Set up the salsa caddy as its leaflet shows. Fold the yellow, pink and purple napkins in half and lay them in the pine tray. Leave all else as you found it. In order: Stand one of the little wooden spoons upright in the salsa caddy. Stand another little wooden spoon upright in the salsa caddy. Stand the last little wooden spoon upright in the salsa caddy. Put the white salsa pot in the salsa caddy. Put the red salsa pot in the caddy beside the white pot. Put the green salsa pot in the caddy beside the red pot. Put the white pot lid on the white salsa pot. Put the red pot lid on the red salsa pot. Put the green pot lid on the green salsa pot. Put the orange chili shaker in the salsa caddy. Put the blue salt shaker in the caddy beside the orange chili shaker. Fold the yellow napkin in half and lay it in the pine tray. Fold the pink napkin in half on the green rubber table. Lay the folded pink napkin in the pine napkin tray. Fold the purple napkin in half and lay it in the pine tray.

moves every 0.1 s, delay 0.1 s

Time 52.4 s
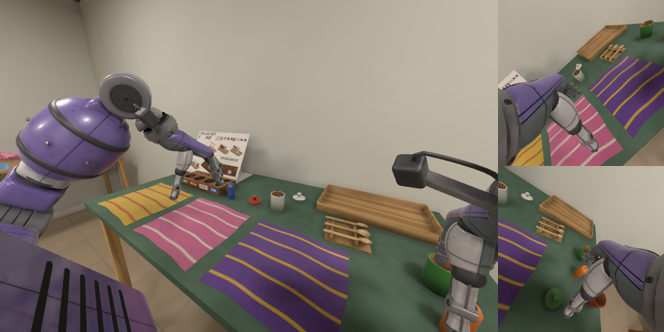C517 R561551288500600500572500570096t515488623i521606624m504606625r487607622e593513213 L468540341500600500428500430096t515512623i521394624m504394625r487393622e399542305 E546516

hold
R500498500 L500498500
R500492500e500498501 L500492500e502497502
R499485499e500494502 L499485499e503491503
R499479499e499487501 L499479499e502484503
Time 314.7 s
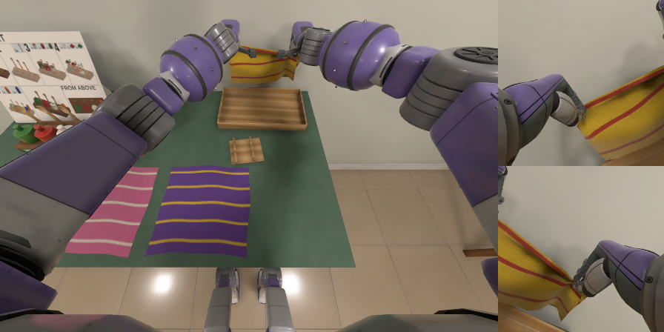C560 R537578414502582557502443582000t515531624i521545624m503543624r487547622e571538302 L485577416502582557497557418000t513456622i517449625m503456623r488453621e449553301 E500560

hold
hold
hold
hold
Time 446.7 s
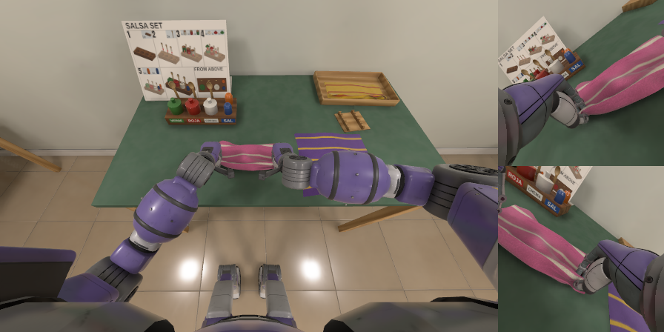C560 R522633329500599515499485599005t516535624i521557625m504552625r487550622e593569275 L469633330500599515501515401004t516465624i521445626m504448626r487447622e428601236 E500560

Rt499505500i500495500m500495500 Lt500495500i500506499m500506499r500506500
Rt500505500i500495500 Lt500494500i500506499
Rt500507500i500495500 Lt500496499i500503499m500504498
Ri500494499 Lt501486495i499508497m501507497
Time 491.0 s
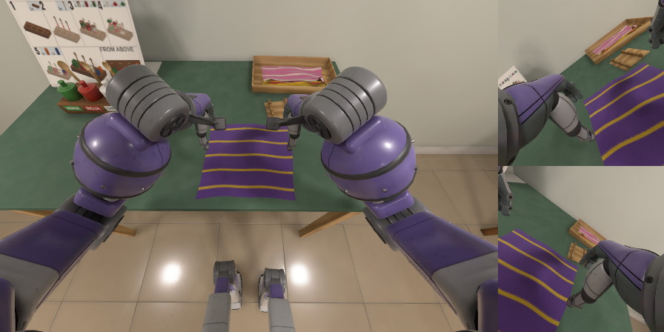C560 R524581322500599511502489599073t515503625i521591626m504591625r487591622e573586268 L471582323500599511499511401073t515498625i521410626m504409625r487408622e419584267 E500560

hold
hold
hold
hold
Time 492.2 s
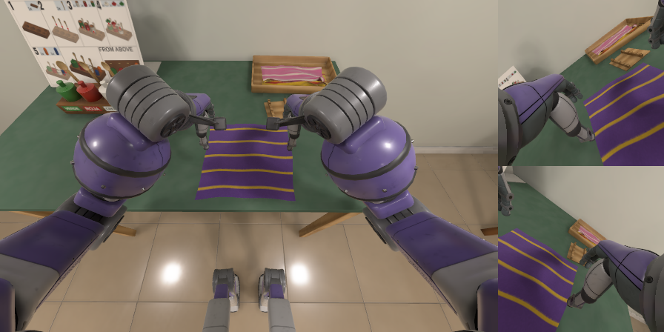C560 R523582322500599510502490599073t515503625i521591626m504591625r487591622e573586267 L471582323500599510499510401073t515498625i521410626m504409625r487408622e419584266 E500560

R501518499498500500500 L500518501498501500500
R501520500498501500500 L500520500498501500500
R501520500498501500500 L500520500
R501520499498500500500 L500520500498500500500
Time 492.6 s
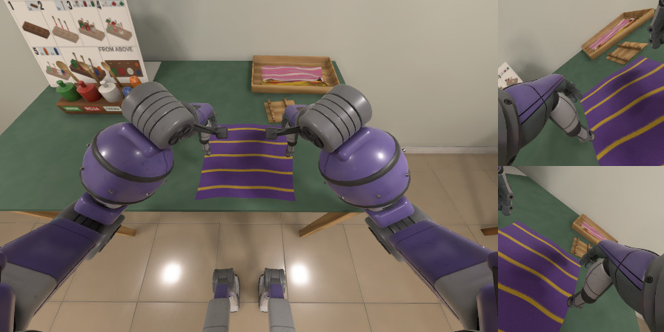C560 R524591322500600507503493600073t515503625i521591626m504591625r487591622e575589261 L471591323500600507498507400073t515498625i521410626m504409625r487408622e417587261 E500560

R501520499 L500520500498501500500
R501520499498500500500 L500520501498501500500
R500520500 L500520501498500500500
R500520500 L500519500
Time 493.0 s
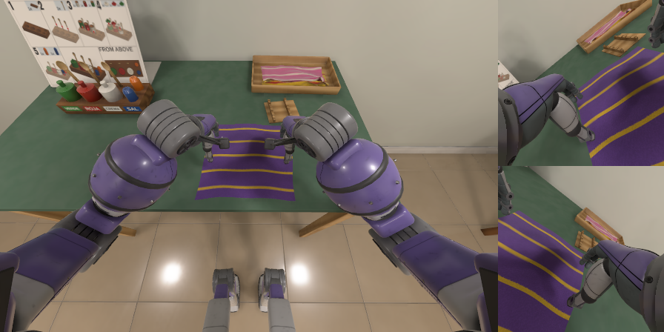C560 R524598321500600504502496600073t515503625i521591626m504591625r487591622e576590258 L471599323500600504497504400073t515498625i521410626m504409625r487408622e417588258 E500560

R501519500 L500518499
R501515499 L500515499
R500511500 L500511500
hold
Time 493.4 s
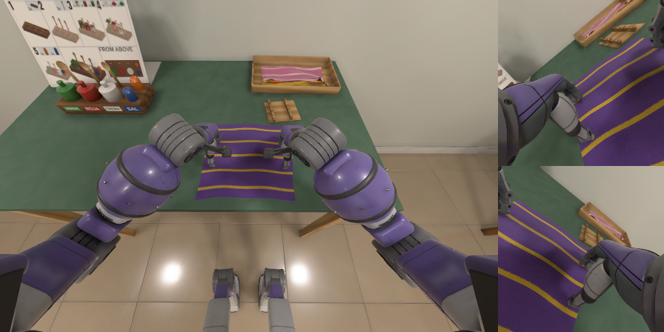C560 R524607321500600504503496600073t515503625i521591626m504591625r487591622e577592252 L471607323499600503497503400073t515498625i521410626m504409625r487408622e416590253 E500560

hold
R500500500 L500500500
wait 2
R500501500 L500501500
R500503500 L500503500
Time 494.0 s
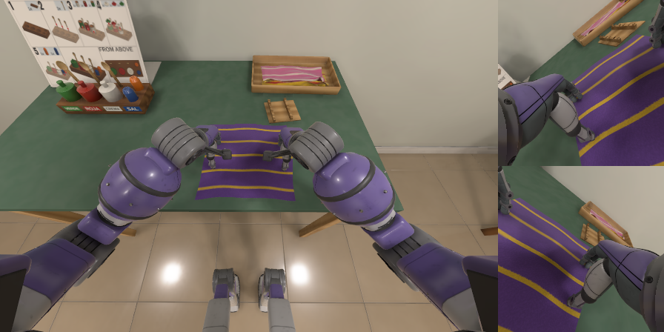C560 R524608321500600504503496600073t515503625i521591626m504591625r487591622e577592252 L471608323500600503497503400073t515498625i521410626m504409625r487408622e416590253 E500560

R500504500 L500504500
R500503500 L500504500
R500504500 L500504501
hold
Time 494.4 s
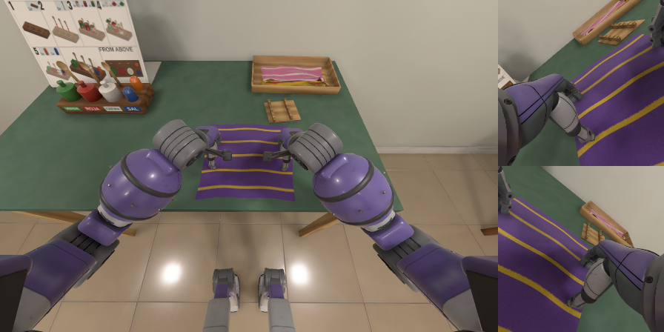C560 R524609322500600504503496600073t515502624i521591626m504591625r487591622e577592252 L471609323500600504497504400073t515498625i521410626m504409625r487408622e416590253 E500560

R500504499499500500500t501500500 L500504500
R500503499 Lt501499500
Rt501500500 Lt501499499
R500503500501500500500
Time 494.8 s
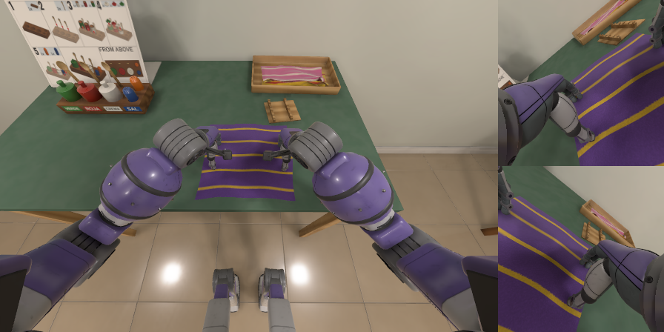C560 R524609321500600503503497600073t515503624i521591626m504591625r487591622e577592252 L471609323500600503497503400074t514498625i521410626m504409625r487408622e416590253 E500560

Lt501498500
Lt501498500
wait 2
R500503500t501506500i500495500m500494500r500495500 L500502501t501492501i500503500m500505500r500505500
R500503502t501512500i500489500m500489500r500489500 L500503502t501486501i500509500m500511500r500510500
R500503503t500513500i500489500m500488500r500488500 L500503504t500485501i500510500m500512500r500511500
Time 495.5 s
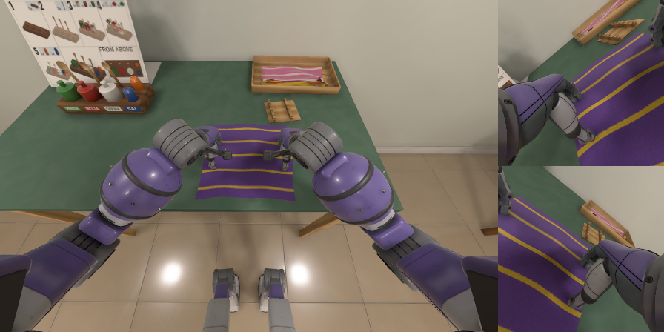C560 R524609322500600503503497600067t514503624i521585626m504585625r487586622e577592252 L471609323500600503497503400069t514498624i521413626m504414626r487413622e416590253 E500560

R500503505t501502500i500489500m500488500r500488500 L500503505t501498501i500510500m500512500r500512500
R500502506i500488500m500488500r500488500 L500503506t501499500i500511500m500512500r500512500
R501502506t501503500i500495500m500496500r500494500 L499503506t501500500i500513500m500511500r500512500
R501502505t501515500i500497499m500500499r500497500 L499502505t501486500i499504499m500501499r500504500
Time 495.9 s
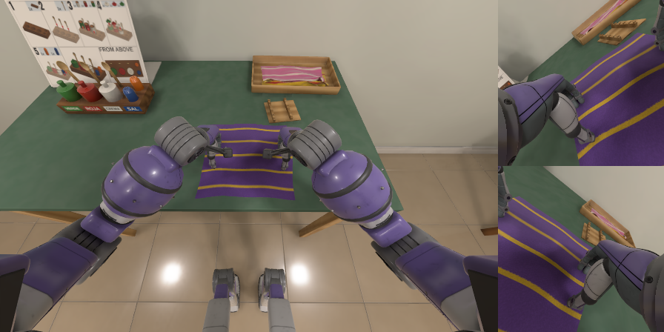C560 R524609323500600503502497600055t514501624i521572626m504571625r487571622e577592253 L471609325500600503497503400057t514500624i521426626m504430626r487429622e417590254 E500560

R501502504t502528499i500493498m500498499r500498500 L500503504t502472499i499510497m500503498r500502500
R500503505t502537496i499487497m500494498 L500503504t502462496i499514496m500505498r500501500
R501503506t502534494i499487497m500492498r500497500 L500503505t503466495i500512497m500507498r500503500
R500501502500500500500t502527493i500488497m500490498r500493500 L500501502500500500500t503472493i500512497m500510498r500507500
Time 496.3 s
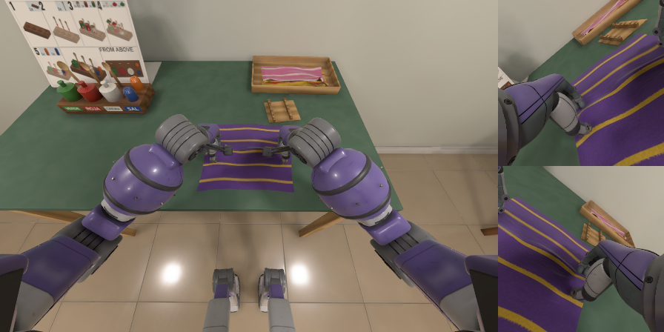C560 R524609325500600503502497600016t516533622i520560623m504567623r487569622e576592254 L471609326500600503497503400017t516470622i520441622m504435623r487432622e417590255 E500560

Rt501514495i500490498m500490499r500490500 Lt501484495i500510498m500511499r500510500
Rt501508498i500491498m500491499r500491500 Li500509498m501509499r500510500
Rt501507498i500491498m500493499r500493500 Lt500493498i500509498m501508499r500508499
R500500500t501509497i500490497m500494499r500494500 L500500500t500490497i499511497m500507499r500507499
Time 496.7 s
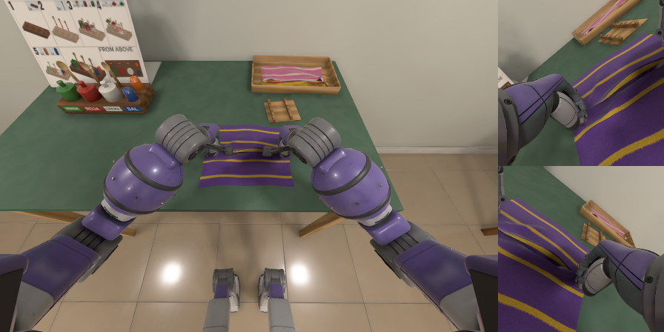C560 R524609324500600503502497600000t517542619i521555623m504556622r487558622e576592254 L471609326500600503497503400000t517460620i521446623m505446622r487443622e417590255 E500560

Rt501510497i499488497m500494500r500494500 Li499512497r500506500
Rt500504499i499492498m500497501 Lt499495499i499509498m500504500r500505500
Rt499501501i499493499m500498501r500496500 Lt499498500i500507499m500503501r500505500
Rt499500501i500494499r500496500 Lt499499501i500506499r500504500
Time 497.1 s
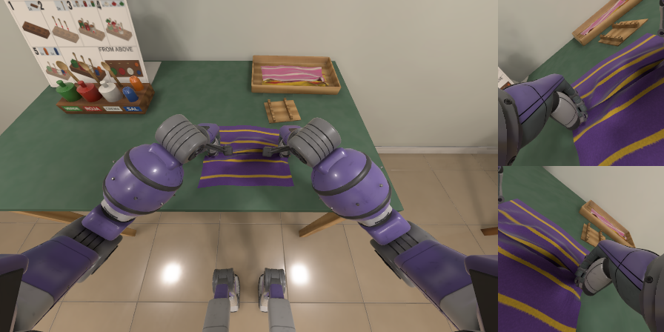C560 R524609324500600503502497600000t516541621i520554624m504552623r487553622e576592254 L471609326500600503497503400000t517461621i520448624m504450623r487449622e417590255 E500560

Rt499499501i500495499 Lt499500501i500505499m500502501
Rt500499501m500499501r500497499 Lt499500501
Rt500498501i500498500 Lt499500501i500503500
Rr500498500 Lm500501500
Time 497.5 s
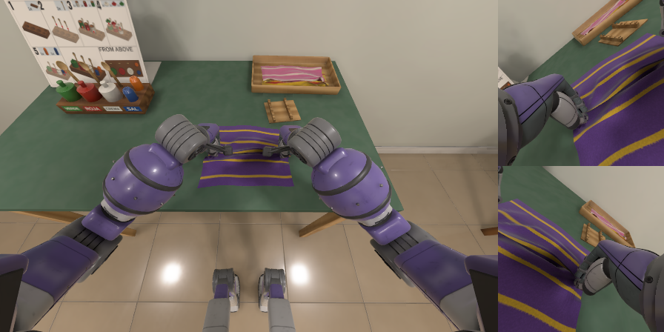C560 R524609324500600503502497600000t516537623i521552624m504551624r487549622e576592254 L471609326500600503497503400000t516464623i521450624m504452625r487452622e417590255 E500560

Lt499500500
Rt500499500 Lm500502500
R500499500 L500499500
R500498500t500499500 L500498500t500500501
R500495500t500499501 L500496500
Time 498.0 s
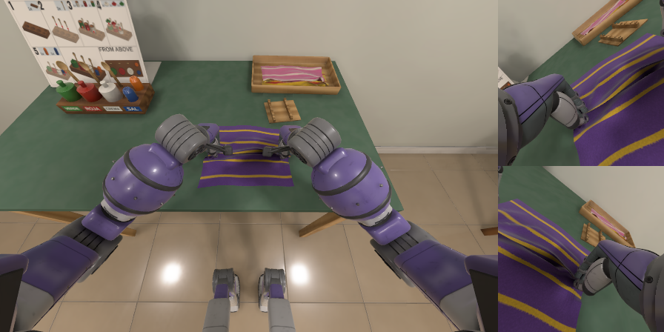C560 R524608324500600503502497600001t515535623i521551625m504551625r487547622e576592254 L471608325500600503497503400000t515466624i521451625m504453625r487453622e417590255 E500560

R500494500i500500501 L500494500
R500493500t500499501 L500493500i500501500
R500493501 L500493500t500499499i500502500
R500494501t500499500i501512501m500510500r500511500 L500493500
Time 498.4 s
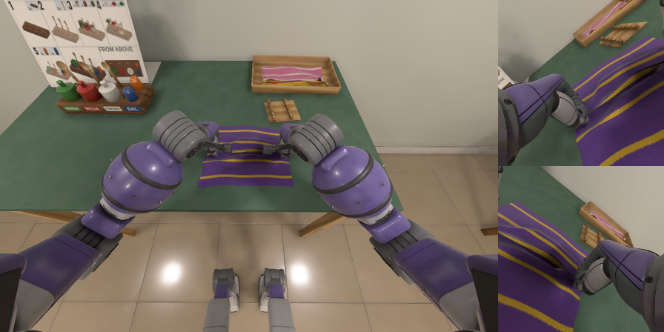C560 R524606324500600503502497600002t515534624i521551626m504551625r487547622e576592255 L471606325500600503497503400000t515466625i521451625m504454625r487453622e417590256 E500560

R500494500t500494500i500514500m500514500r500518500 L500494500
R500494500t500493500i500514500r500514500 L500494500
R500494500i500507499m500508501r501508499 L500494500
R500495500r500505500 L500495500
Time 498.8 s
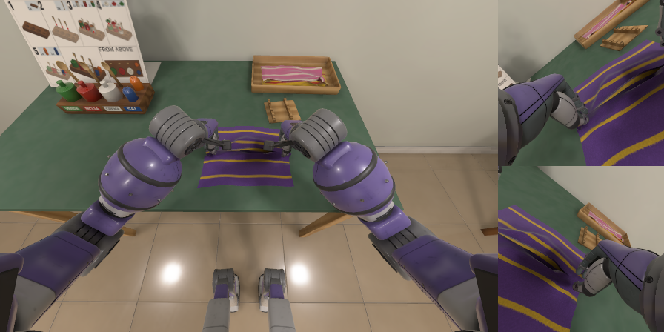C560 R524603324500600503502497600021t515528624i521565626m504564625r487563622e576591256 L471603325500600503497503400000t515467624i521453624m504454625r487453622e417589257 E500560

R500496500r500504500 L500497500
L500498500
hold
hold
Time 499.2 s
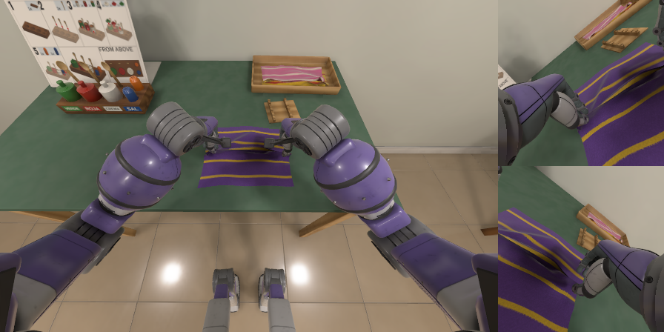C560 R524602324500600503502497600025t515527624i521567625m504567625r487567622e575591257 L471602325500600503497503400000t515467624i521453624m504454625r487453622e418589258 E500560

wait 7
Rt500496500i500505500m500505500r500505500 Li500499501m500499501r500499500
R499500500t500491500i500509500m500509500r500509500 Lt500504500i501489502m499489502r500491501
Rt500492500 Lt500512500i501479502m500481501r500482501
L499500501t500515500i500474500m500478500r499475500
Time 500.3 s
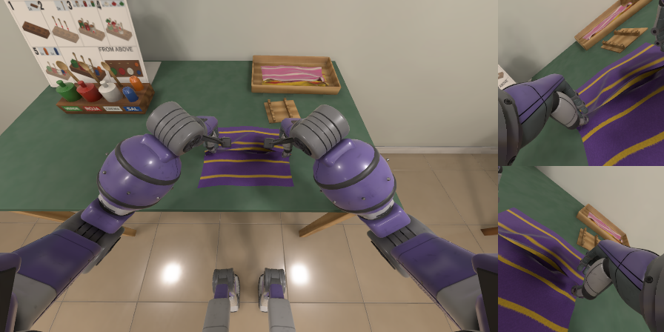C560 R524602324500600503502497600040t515520624i521574625m504575625r487575622e575591257 L471602325500600503497503400013t515471624i522443626m503444626r487444623e418589258 E500560

R499500499499501500500 Lm501481499r500481500
L500500500499500500500r501489499
L500500500m500494500r501496499
R500501500
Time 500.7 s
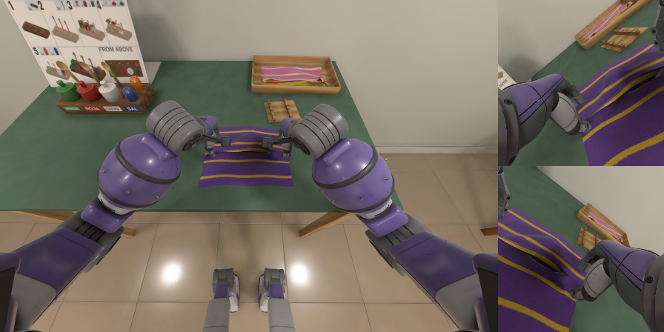C560 R524602324500600502503498600042t515518624i521576625m504576625r487576622e575591257 L471602326500600502497502400042t515482624i521425625m504425625r488425622e418589258 E500560

L500501500500501499500
R500501500
R500502500 L499502500
R500503500 L500503500
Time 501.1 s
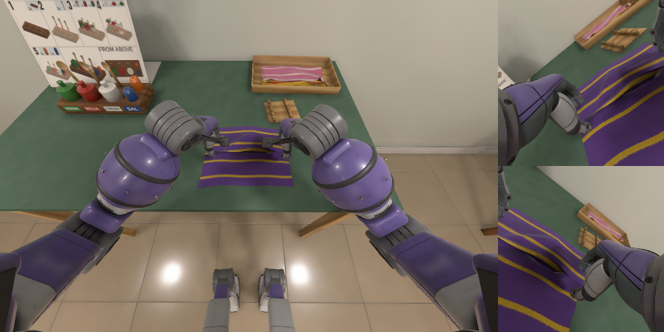C560 R524602324500600502503498600042t515518624i521576625m504576625r487576622e575591257 L471602326501600502496502400043t515482624i521425625m504424625r488424621e417589258 E500560

R500505500 L500505500
R500507500 L500507500
R500508500 L500508500
R500507500 L500508500
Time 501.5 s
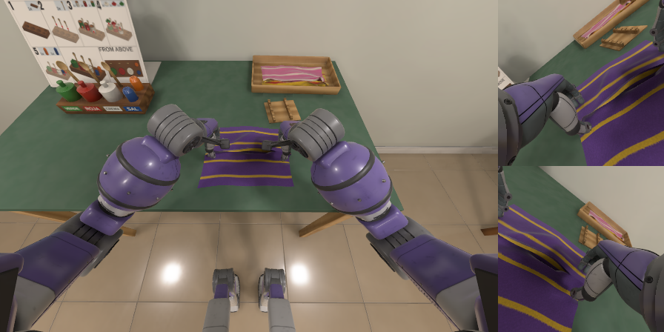C560 R524605324500600502503498600043t515518624i521576625m504576625r487576622e575592256 L471605326501600502496502400043t515482624i521425625m504424625r488424621e417589256 E500560

R500506499 L500506500
R500505500 L500504500
L500503500
hold
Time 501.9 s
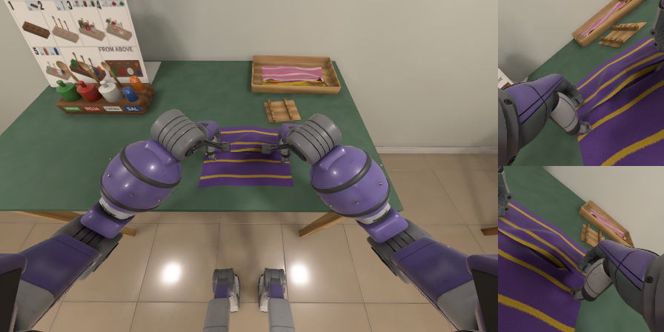C560 R524607324500600502503498600043t515518624i521576625m504576625r487576622e575592255 L471607326501600502496502400043t515482624i521425625m504424625r488424621e417590255 E500560

R500500500
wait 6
R500501500t500503500i500498500m500497500r500498500 Lt500497500i500501500m500503500r500502500
Rt500506500i500496500m500495500r500495500 L500501500t500494500i500504500m500505500r500505500
R500502500i500496500m500495500r500495500 L500502500m500505500
Rt500504500i500496500m500495500r500495500 Lt500496500i500504500m500505500r500505500
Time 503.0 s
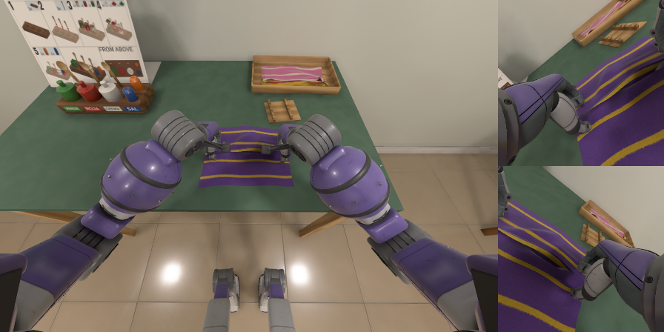C560 R524607324500600502503498600038t515521624i521574625m504573625r487574622e575592254 L471607326501600502496502400038t515479624i521426625m504427625r488426621e417590255 E500560

R500501500t500504500i500496500m500495500r500495500 L500501500t500497500i500504500m500505500r500505500
Ri500496500m500495500r500495500 Lt500497500i500504500m500505500r500505500
Rt500504500i500496500m500495500r500495500 Lt500497500i500504500m500505500r500505500
Rt500504500i500496500m500495500r500495500 Lt500496500i500504500m500506500r500505500
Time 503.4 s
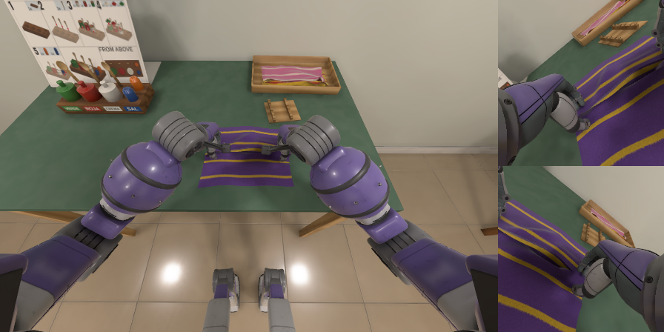C560 R524608324500600502503498600027t515526624i521569625m504567625r487567622e575592254 L471608326500600502496502400027t515475624i521431625m504433626r488433621e417590255 E500560

Rt500504500i500496500m500495500r500495500 Lt500496500i500504500m500506500r500505500
Rt500504500i500496500m500495500r500495500 Lt500496500i500504500m500506500r500505500
Rt500504500i500496500m500495500r500495500 Lt500496500i500504500m500506500r500505500
Rt500504500i500496500m500494500r500495500 Lt500496500i500504500m500506499r500505500
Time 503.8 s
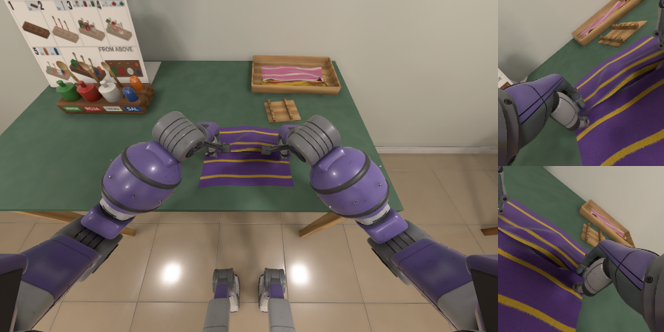C560 R524608324500600502503498600015t515531624i521563625m504560626r487560622e575592254 L471608326500600502496502400015t515470624i521437625m504441626r488440622e417590255 E500560

Rt500504500i500496500m500494500r500495500 Lt500496500i500504500m500506499r500505500
Rt500504500i500495500m500494500r500495500 Lt500496500i500504500m500505500r500505500
Rt500505500i500495500m500494500r500495500 Lt500496500i500504500r500505500
Rt500505500i500495500m500494500r500494500 Lt500496500i500504500m500505500r500505500
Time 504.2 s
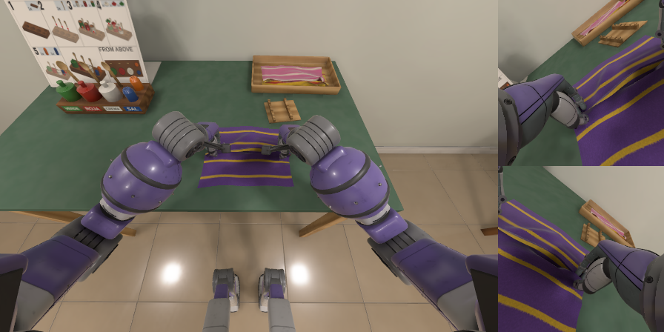C560 R524608324500600502503498600004t515536624i521558625m504552626r487554622e575592254 L471608326500600502496502400005t515465624i521442625m504448625r488446622e417590255 E500560

Rt500505500i500495500m500495499r500494500 Lt500495500i500505500m500505500r500505500
Rt500506500i500495500 Lt499495500i500505500r500505500
Rt500507500i500494500m500497499 Lt499495500i500505500
Ri500493499 Lt499493499i500506499
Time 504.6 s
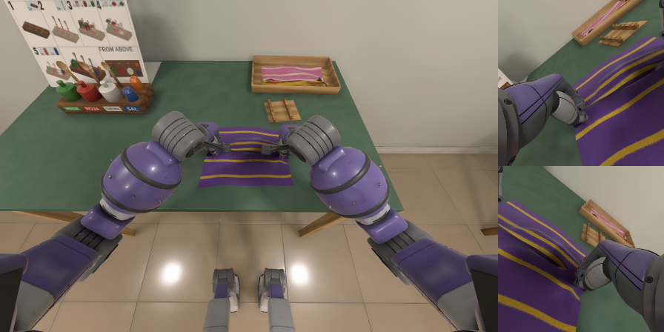C560 R524608324500600502503498600000t515538626i521553626m504550626r487548622e575592254 L471608326500600502496502400000t516462625i521446626m504451626r487452622e417590255 E500560

Rt500510497m501495498 Lt500492499i500507498
Rt501522491i498487495m501492496 Lt500486495i499508497m501505497
Rt503534486i497481492m501489494 Lt502475490i498514494m501508495
Rt503536485i498480491 Lt503467484i498519491m501511493
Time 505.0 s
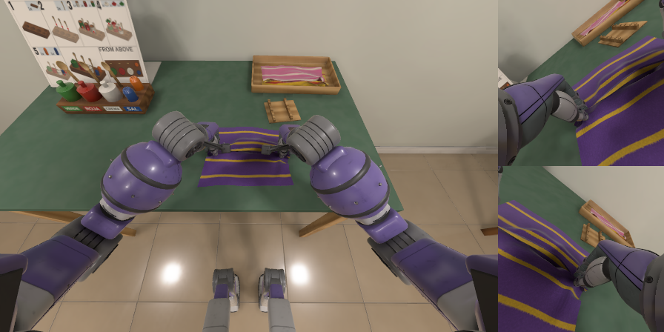C560 R524608324500600502503498600000t515539626i521552626m504549627r487547622e575592254 L471608326501600502496502400000t516461626i522447626m504451627r487453622e417590255 E500560

Rm502490494 Lm501511494
Ri497480491
Lt502468485
hold
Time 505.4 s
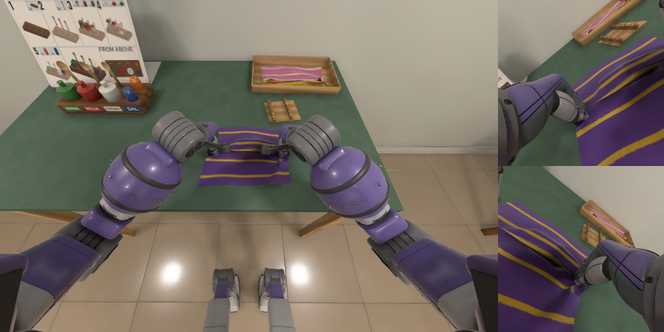C560 R524608324500600502503498600000t516542626i522552626m506548626r487547622e575592254 L471608326501600502496502400000t516460625i519447626m505451626r487453622e417590255 E500560

hold
R500499500 L499498500
R500497500 L500496500
R500495500 L500495500
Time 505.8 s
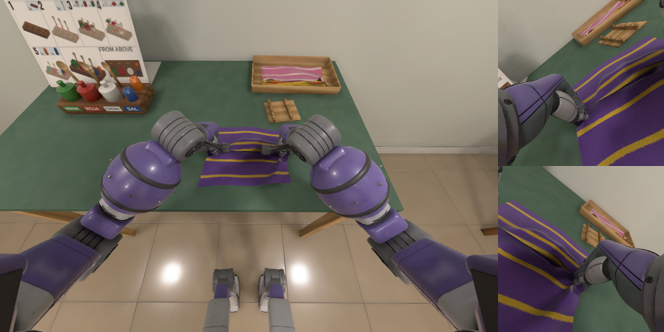C560 R524607324500600502503498600000t517542626i522552626m506549626r487547622e575592255 L471607326501600502496502400000t516460625i519447626m505451626r487453622e417590255 E500560

R500493500 L500493500
R500492500 L500492500
R500492500 L500492501
R500492500 L500492500
